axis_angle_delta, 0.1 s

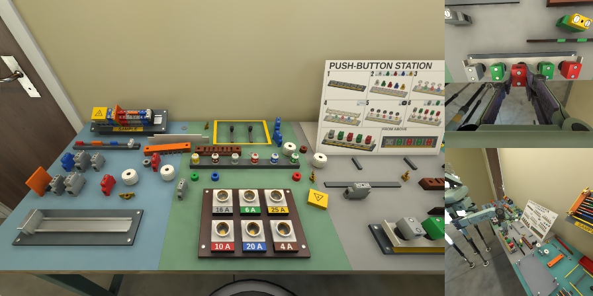R 611 -375 116, 0 1 -100, 35 -94 -1, 25. Base. Camera 232 31 483, 67 27 -69, 38 -93 0

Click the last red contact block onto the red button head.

position: -0.3 -0.9 -2.0; rotation: -0.13 0.00 0.99 2.0; gripper: 1.5
base: 0.0 0.0 0.0
